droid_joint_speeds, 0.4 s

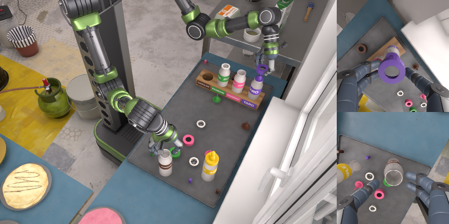R joints 22 16 109 31 -97 139, 553 -351 188, 0 0 -100, -86 -51 0, 52, tips 0 -35 145, 12 34 147, -12 34 146. L joints 5 33 91 27 -93 144, 676 227 238, 0 0 -100, 77 -64 0, 44, tips 0 30 145, 12 -31 146, -12 -31 146. Torso joints 634. Base. Camera 885 -777 1137, -36 49 -79, 81 59 -1

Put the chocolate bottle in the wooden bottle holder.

[-0.01, 0.00, 0.00, 0.00, 0.00, 0.01, 0.58, 0.000, 0.000, 0.000, 0.000, 0.000, 0.000, 0.000, 0.000, 0.000, 0.01, 0.00, 0.00, 0.00, 0.00, 0.00, 0.78, 0.000, 0.000, 0.000, 0.000, 0.000, 0.000, 0.000, 0.000, 0.000, 0.000, 0.000, 0.000, 0.000]
